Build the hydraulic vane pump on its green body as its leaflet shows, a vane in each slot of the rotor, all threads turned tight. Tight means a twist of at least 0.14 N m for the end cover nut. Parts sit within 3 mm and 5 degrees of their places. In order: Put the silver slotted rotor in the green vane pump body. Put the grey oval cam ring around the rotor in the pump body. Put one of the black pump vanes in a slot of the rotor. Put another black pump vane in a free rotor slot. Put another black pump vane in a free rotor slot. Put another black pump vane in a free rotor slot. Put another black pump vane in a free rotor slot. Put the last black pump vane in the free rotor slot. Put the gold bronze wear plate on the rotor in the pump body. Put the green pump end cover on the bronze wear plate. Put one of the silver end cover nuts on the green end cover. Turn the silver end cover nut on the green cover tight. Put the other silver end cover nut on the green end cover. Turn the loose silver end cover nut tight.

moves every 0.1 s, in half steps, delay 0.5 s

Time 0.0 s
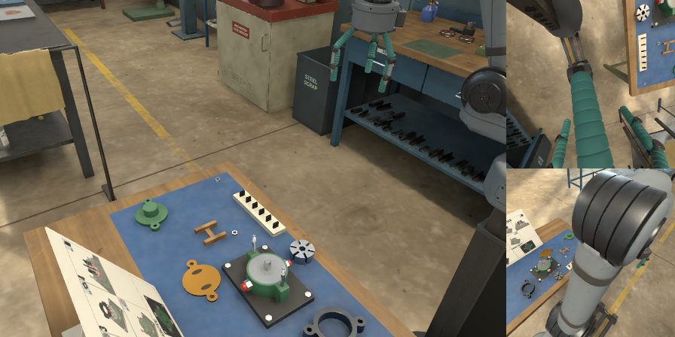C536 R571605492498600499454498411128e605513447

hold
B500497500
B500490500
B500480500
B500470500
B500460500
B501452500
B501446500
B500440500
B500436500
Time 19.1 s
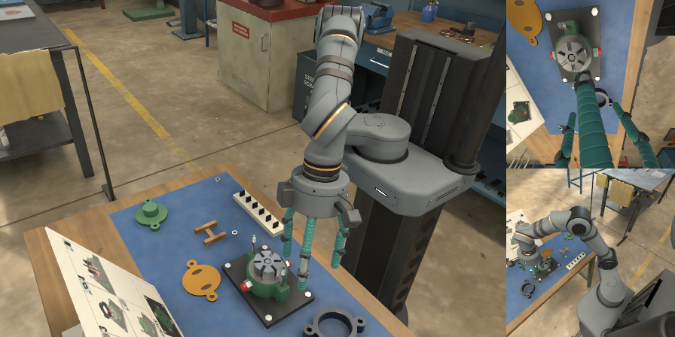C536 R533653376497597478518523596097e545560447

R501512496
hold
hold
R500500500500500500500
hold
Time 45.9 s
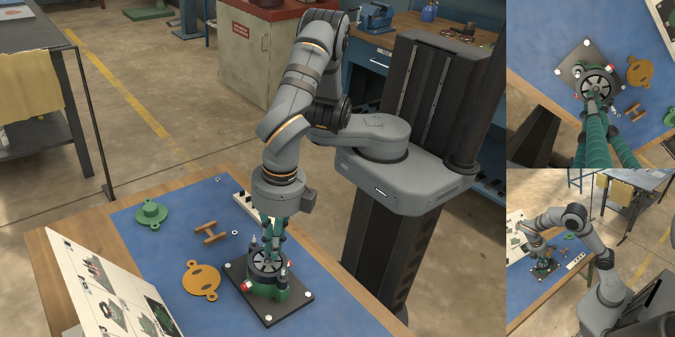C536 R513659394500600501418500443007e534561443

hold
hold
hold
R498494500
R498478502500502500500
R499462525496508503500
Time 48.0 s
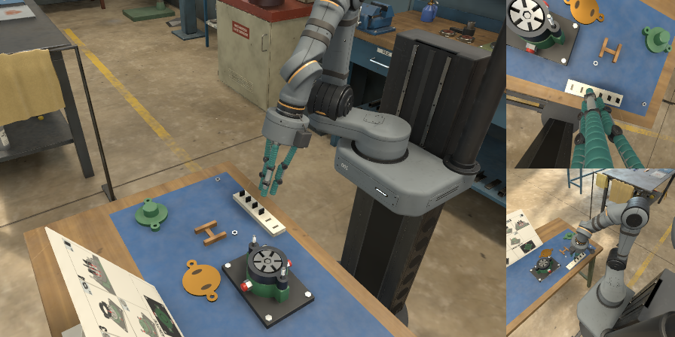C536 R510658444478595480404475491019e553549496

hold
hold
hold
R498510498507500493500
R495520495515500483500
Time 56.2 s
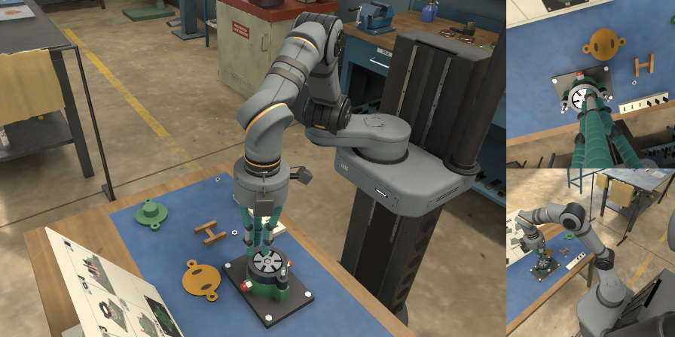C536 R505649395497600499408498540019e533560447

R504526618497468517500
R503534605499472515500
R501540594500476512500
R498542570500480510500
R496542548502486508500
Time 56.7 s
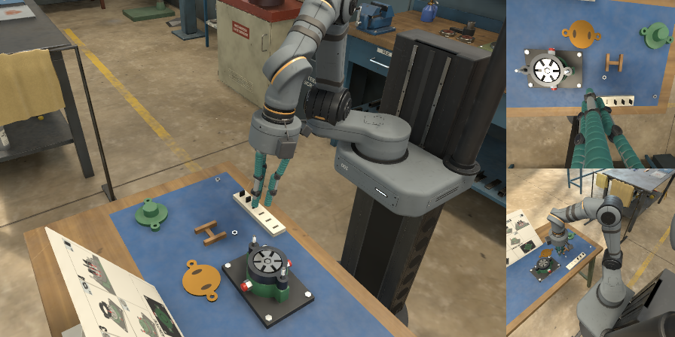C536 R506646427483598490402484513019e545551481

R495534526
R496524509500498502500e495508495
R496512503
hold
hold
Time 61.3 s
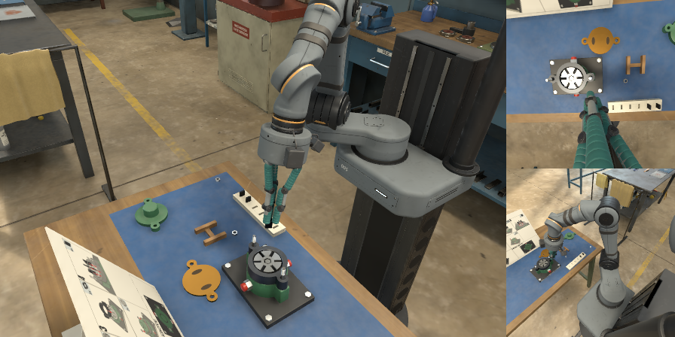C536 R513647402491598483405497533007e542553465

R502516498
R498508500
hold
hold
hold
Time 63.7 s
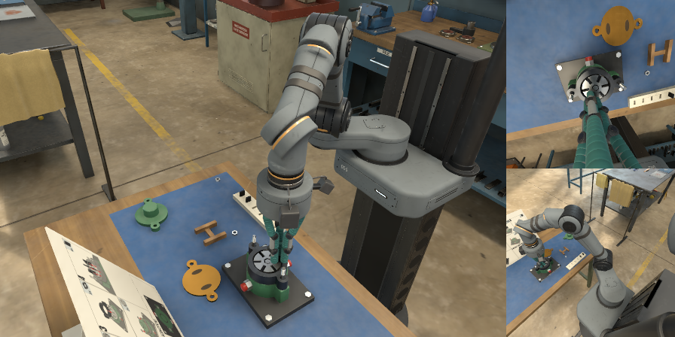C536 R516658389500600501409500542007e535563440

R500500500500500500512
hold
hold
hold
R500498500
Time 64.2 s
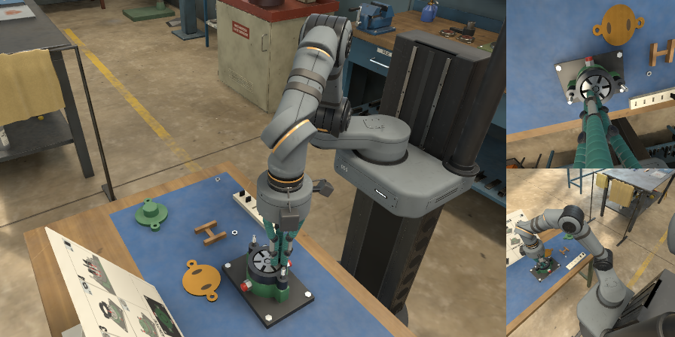C536 R516659389500600500409500542007e535563440

R498484502
R498464511500498502500
R495450544497490507500
R489446578496480511500
R481456608497476513500
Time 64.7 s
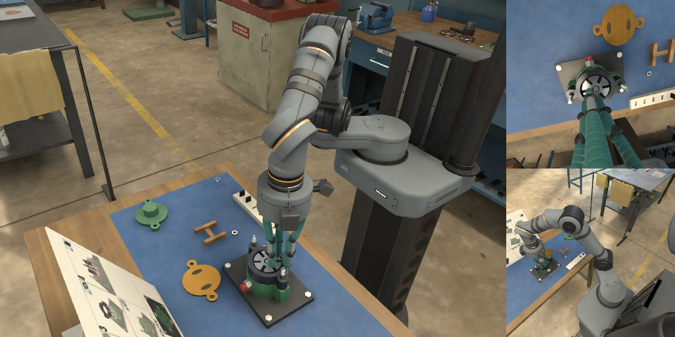C536 R516659389500600500409500542020e535563440

R480476621497472515500
R478494623497472515500
R479504625499472516500
R476512623499472516500
R476520619501472516500
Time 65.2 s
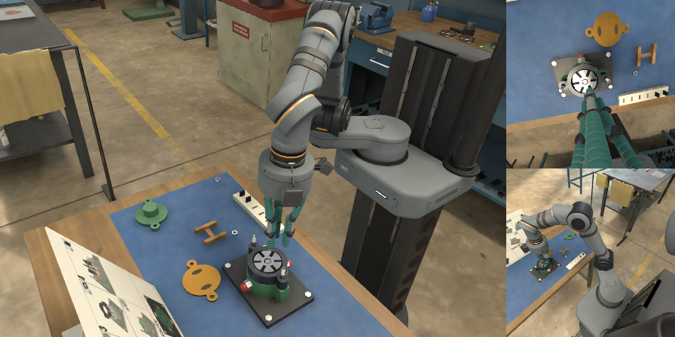C536 R514648401494600498406495533019e540555458

R476528611501474516500
R477534599503478514500
R479538576502484512500
R480538553502490508500
R485532528501494506500
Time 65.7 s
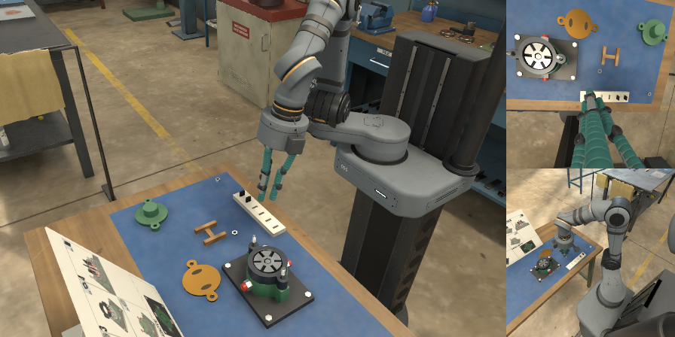C536 R508648434480598491402481508020e550551489

R492524510e487504497
R496512503e489504498
Re498504498
hold
hold
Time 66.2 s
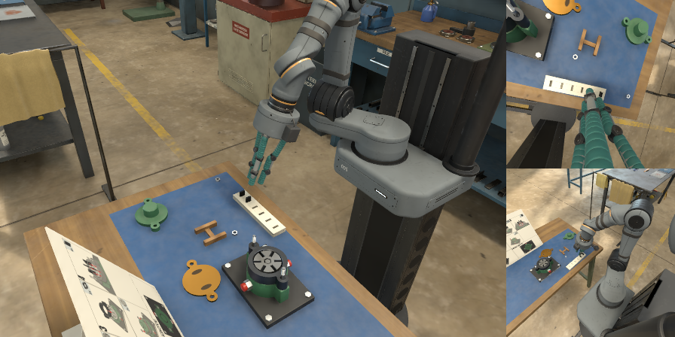C536 R502658455472595487405471491020e554551498

hold
hold
R496510499506500489500
R492520500510500478500
R489532498514502469500
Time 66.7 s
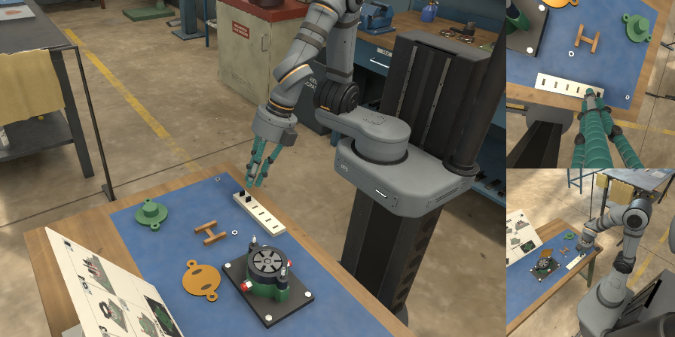C536 R502660455471595488405470491020e553551498

R491540498515502464500
R493540497510500471500
R496536499507500484500
R498526502503500493500
R498518500
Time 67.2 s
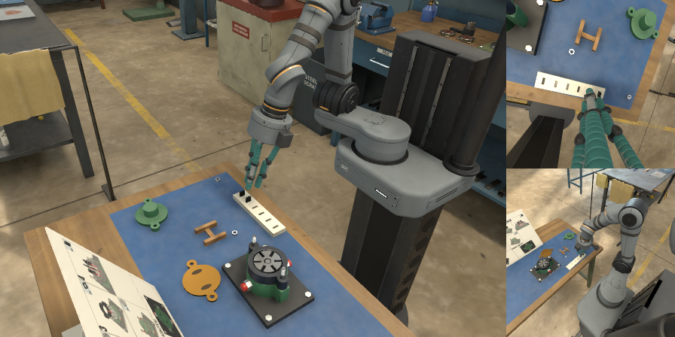C536 R501663456482598492402481490020e544553491

hold
hold
hold
hold
R500500500500500500480
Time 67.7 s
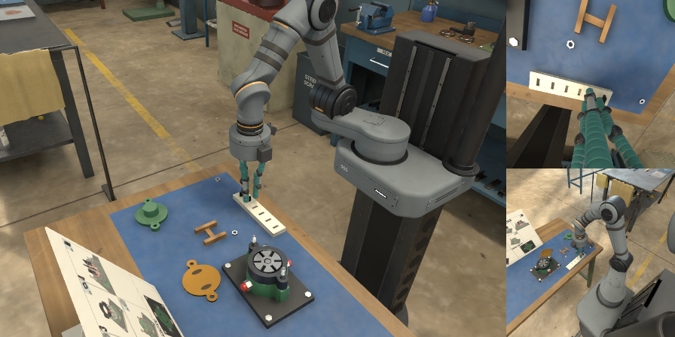C536 R500672455501600500401501489020e532558482

hold
hold
hold
hold
hold
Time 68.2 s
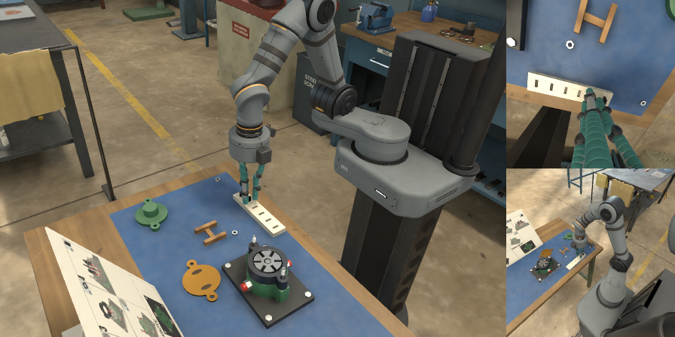C536 R499672455500600500401500489019e532558482

hold
hold
hold
R500488500
R502474498500502502500
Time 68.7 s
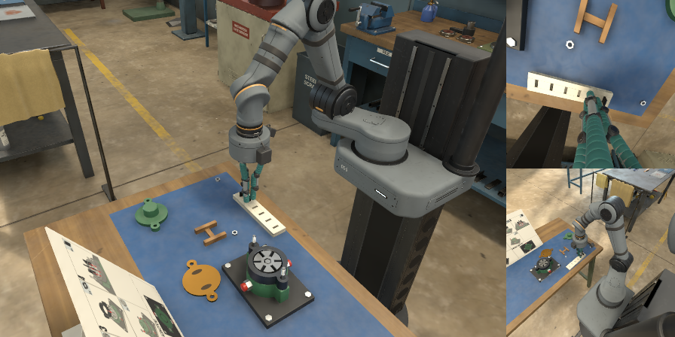C536 R500672455500600500401500489008e532558482

R503452487495510503500
R506436468489518506500
R508428441479534508500
R513430416469552510500
R518438398467562507500
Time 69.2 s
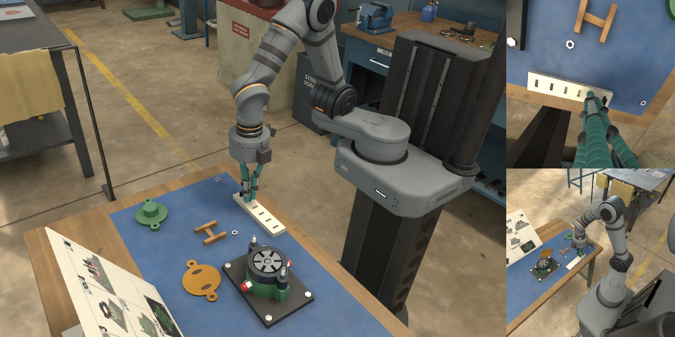C536 R499671455500600500401500490007e534557483

R520446390467566501500
R519456384472568492500
R521464381477572486500
R523474383488574480500e477510429
R525482385499572474500
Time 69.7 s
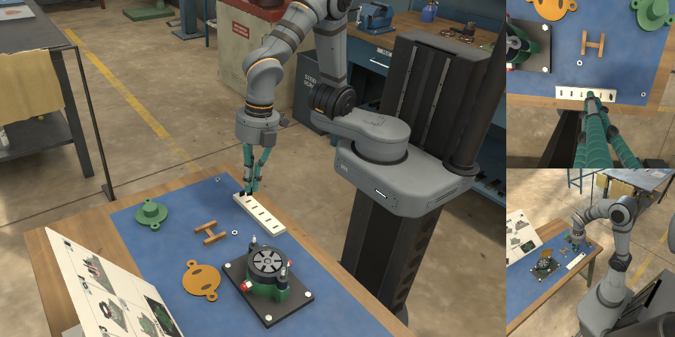C536 R502654441489598484403493522007e546552489

R525494393508570472500
R520506400515564474500
R517520413520556478500
R516530431521548481500
R509538455516532489500
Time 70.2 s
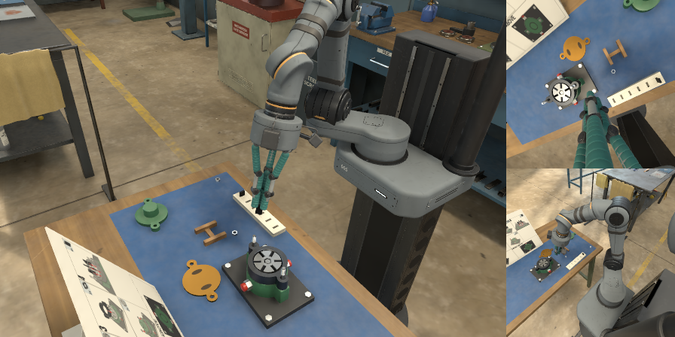C536 R507644410485596477437509577007e543553473

R503540477509518494500
R502530491
R502518498
R500510502500500500500
hold
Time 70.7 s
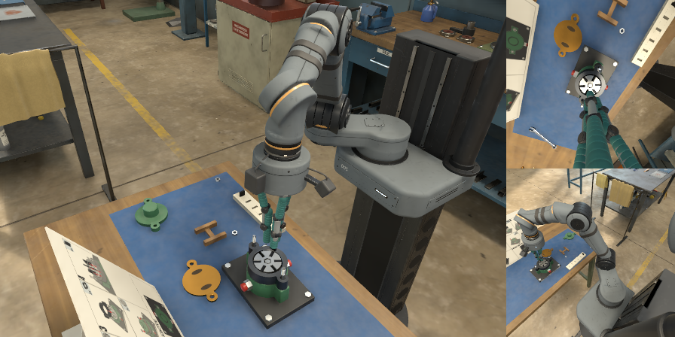C536 R513647387499600498486502599007e535563440

hold
hold
hold
hold
hold
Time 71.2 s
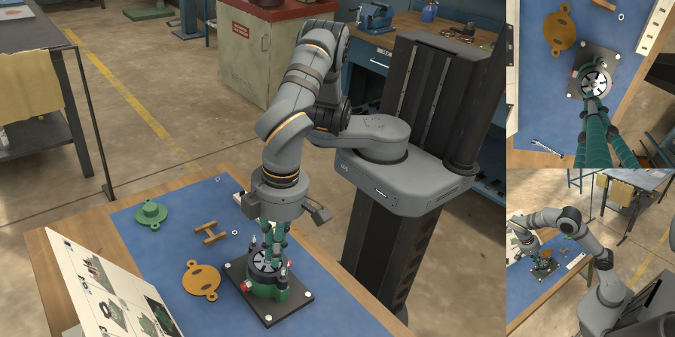C536 R513653385500600500491500600007e534565437

R500500498500502500500
R498502498500508500500
R498506498500508500500
R498508500500504500500
R500510500
R500510500
R500510500
R500510500
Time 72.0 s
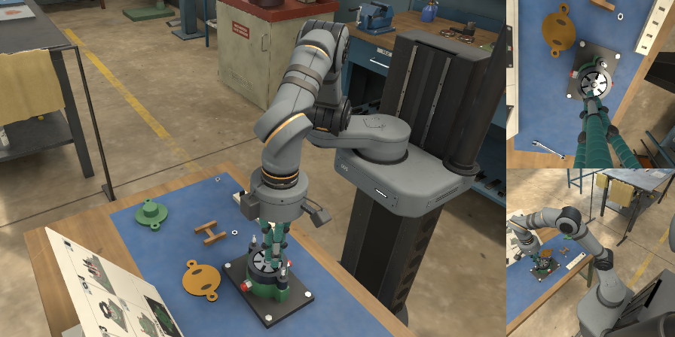C536 R513654385500600500495500600007e533565437

R500510500
R500510500
R500508500
R500508500
R500508500
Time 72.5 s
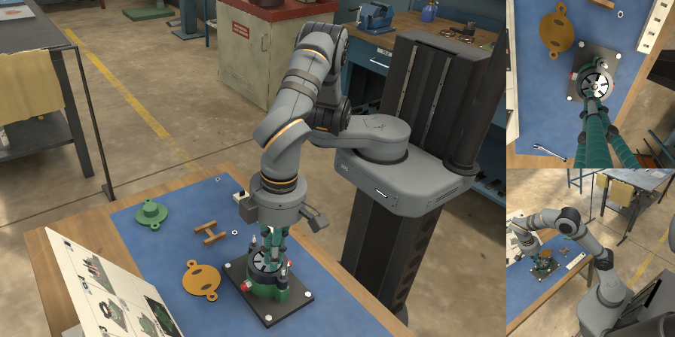C536 R513656385500600501495500600007e533566437

hold
hold
hold
R500500500500500500512
hold
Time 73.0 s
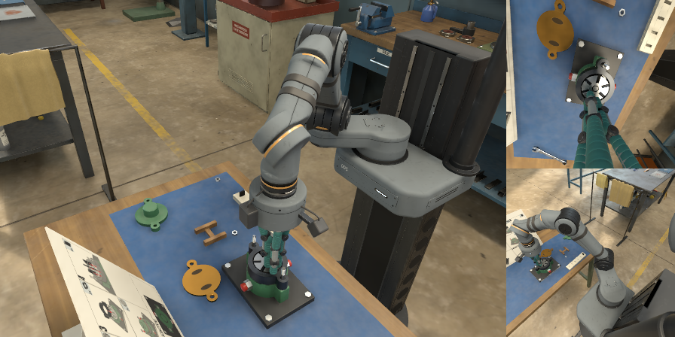C536 R513659385500600501496500600007e533566436

hold
hold
hold
hold
R500492502
R501474504
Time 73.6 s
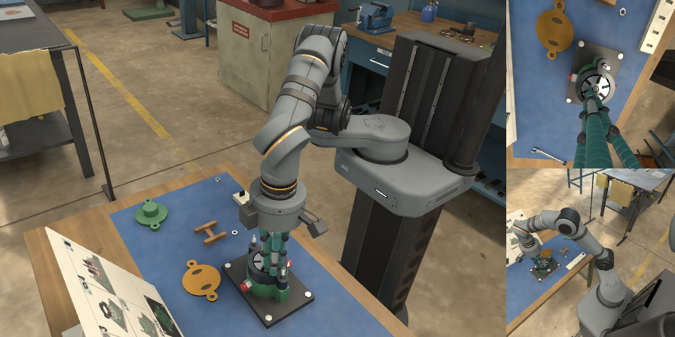C536 R513659385500600500496500600016e533566436

R497454523499496504500
R492440559497488507500
R486442593498480511500
R483458614498476513500
R480478622500474512500
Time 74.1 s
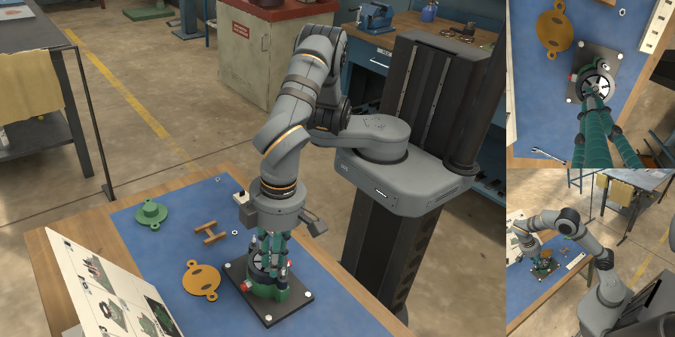C536 R513658385500600500495500600019e533565437

R479492625501474514500
R479500627501474514500
R481506626501474514500
R479514625503474514500
R476522623503476516500
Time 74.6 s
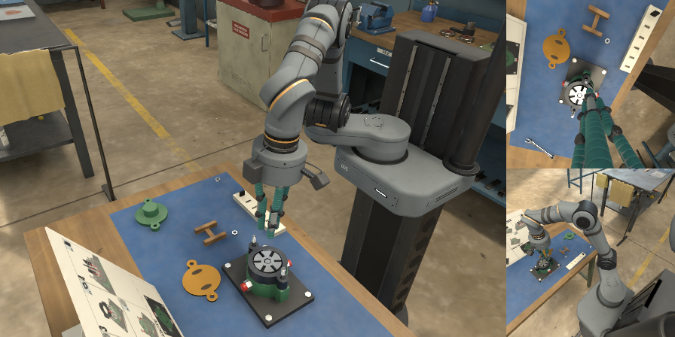C536 R509645405492600497480501598019e539555463

R475530615503478514500
R475536607503478514500
R477540586504482511500
R478542564504488509500
R481538539503492505500
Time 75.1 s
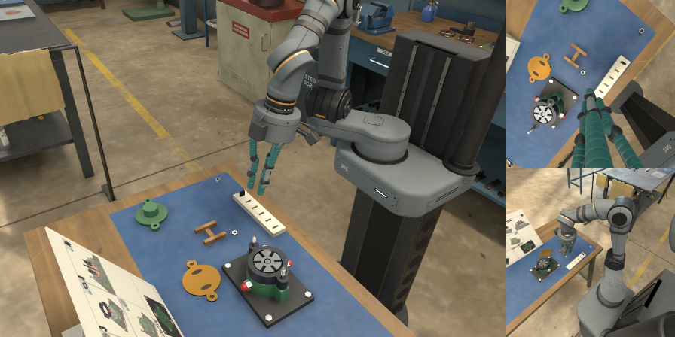C536 R504647439479598493457497590019e550550491

R488528519e490506500
R493516506
R500506502
hold
hold
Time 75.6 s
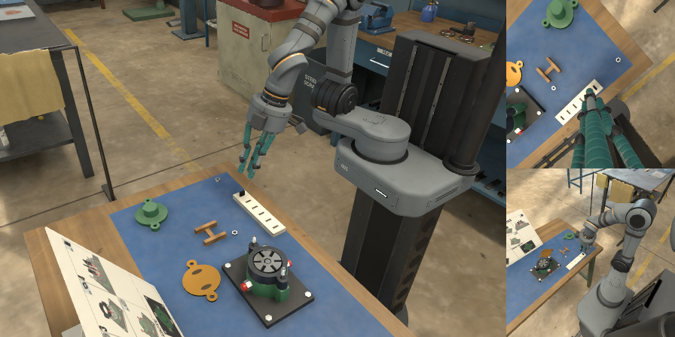C536 R498657462470595491443490582019e554550500

hold
hold
hold
R496510499504500489500
R494520499508500478500
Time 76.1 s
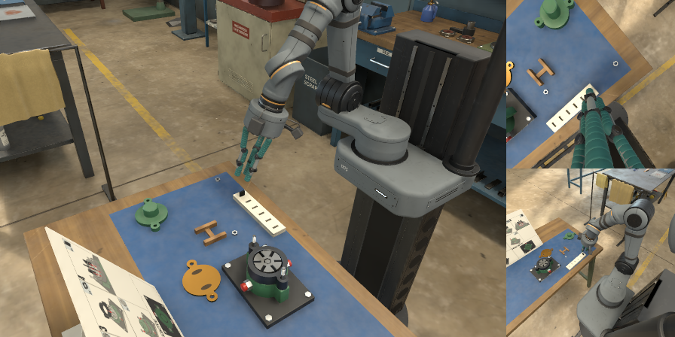C536 R496660464470595491442489581019e553551500

R491532496510500467500
R491540494511500463500
R493540495508500470500
R497536496505500483500
R500526500503500493500
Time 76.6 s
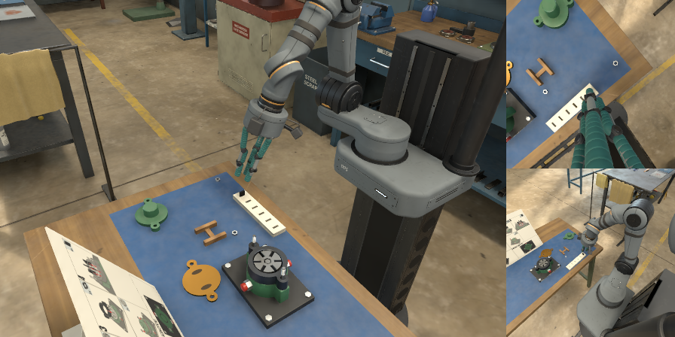C536 R496661464475596493442491581019e548552496

R500518500
hold
R500504502
R500500502
hold
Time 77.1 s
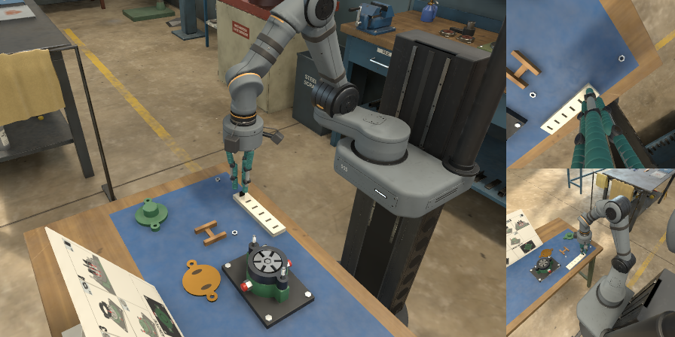C536 R495671463500600500441500581019e531558486

R500500498500500500481
hold
hold
hold
hold
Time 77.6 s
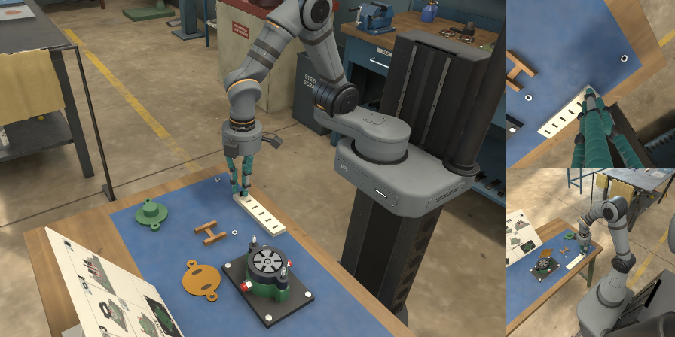C536 R495673463500600500441500581019e531558486

hold
hold
hold
R500498500
R500488500
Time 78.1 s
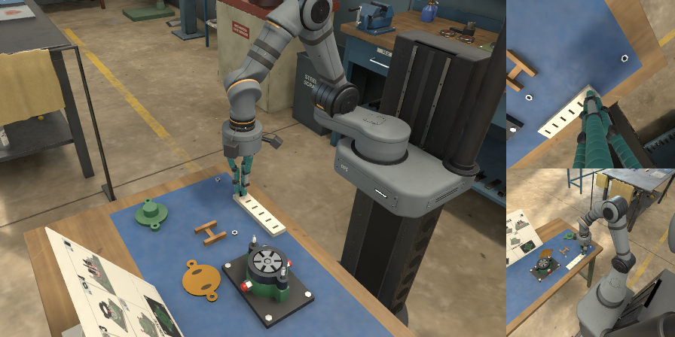C536 R495673463500600500441500581008e531558486

R500472498498498500500
R502450487495490503500
R504434471489480508500
R508424441485464517500
R511422416481450524500
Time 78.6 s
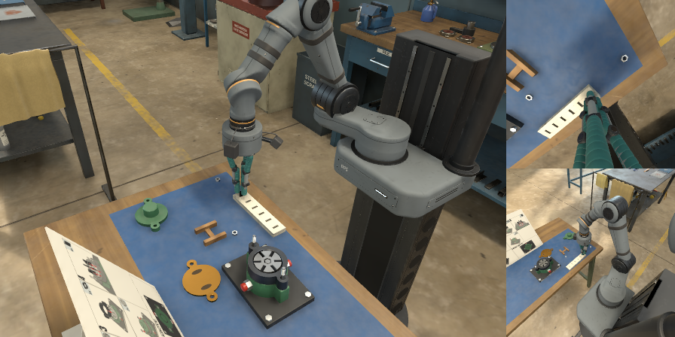C536 R495672463500600500441500581008e531558486

R516430399481440528500
R516438390485434528500
R517448386495430526500
R519456382504430522500
R521468381515430513500
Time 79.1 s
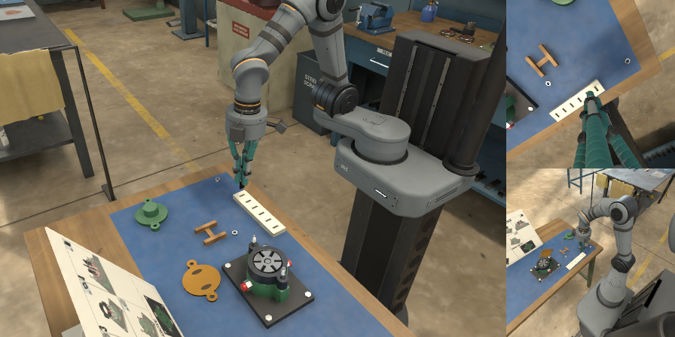C536 R496656454491599490426500567007e544552492

R521480383524428507500
R519496392528432498500
R519510402531438492500
R516530419528446488500
R511546436524458489500
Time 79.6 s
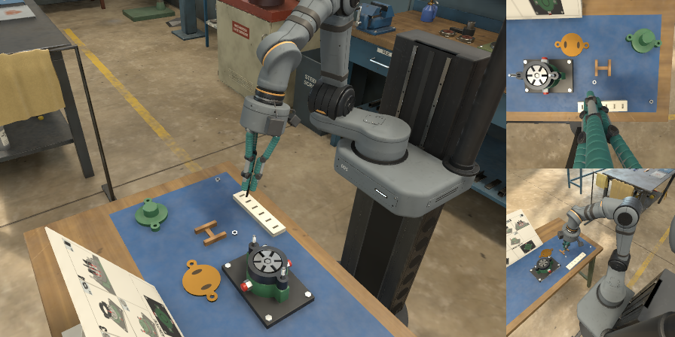C536 R500642424481595476402483511007e545552484

R506552462515474493500
R503546483507486496500
R501534496
R500522500
R500510500
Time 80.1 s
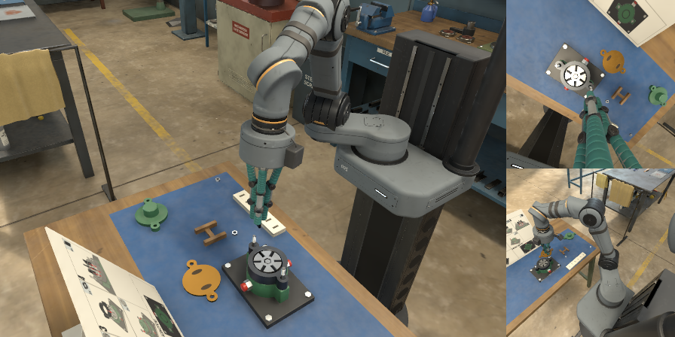C536 R505644398497600494413494452007e534560451

hold
hold
hold
hold
hold
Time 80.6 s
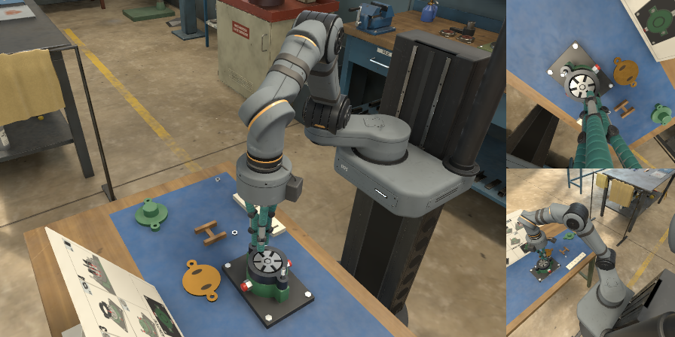C536 R506653394499600500418500443007e532563445

hold
R500502500502502498500
R500504500502504498500
R502506500502504500500e497510496
R502508500502502500500
R500508500
R500510500
R500512500
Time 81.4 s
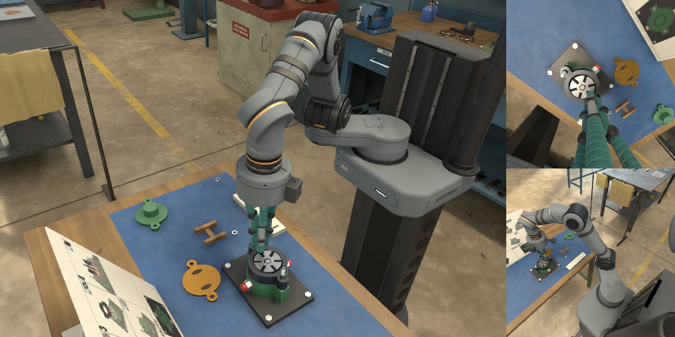C536 R506654394501600500417501445007e531563444

R500510500
R500510500
R500510500
R500510500
R500508500
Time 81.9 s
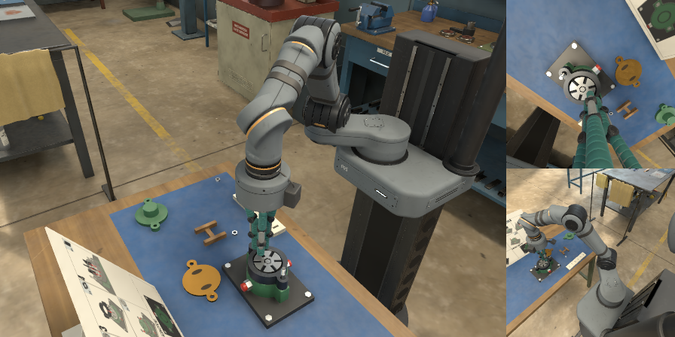C536 R506656394501600501416501446007e531565444

R500506500
R500504500
hold
hold
hold
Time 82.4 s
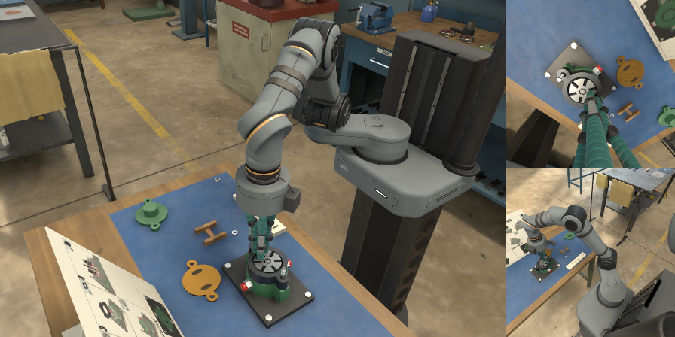C536 R506659394501600501416501445007e530566443

R500498502500500500540
R500496502500500500540
R500496500500500500540
R500492498500502500540
R498480500500502500540
R494466501498506502540
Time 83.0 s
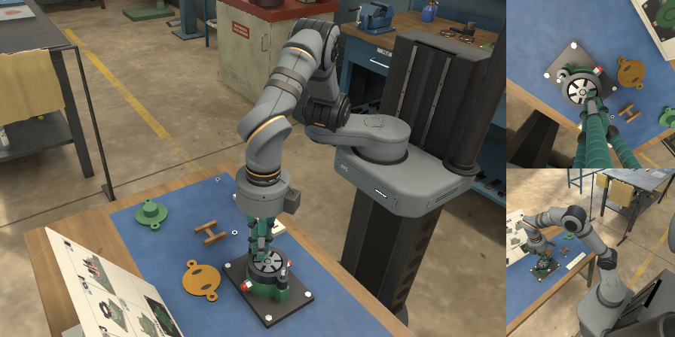C536 R506659394501600501416501445009e530566443

R479450506491526506540
R463446510486548509540
R450460514480564510537
R444482514475570509500
R441500512471570508500
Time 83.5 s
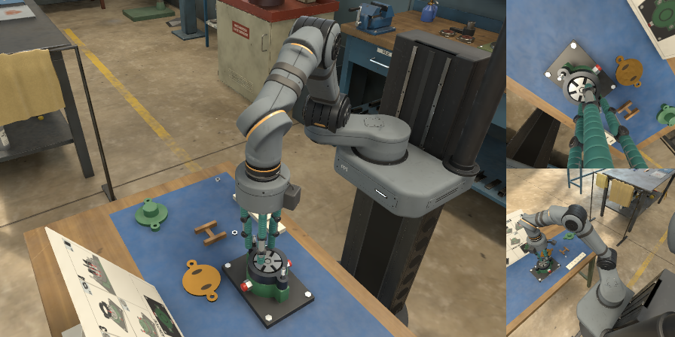C536 R506655394500600501415500447049e531564445

R439514511470568504500
R440532504470564502500
R443548500471556500500
R456554493478540501500
R467550490486524501500e482526493
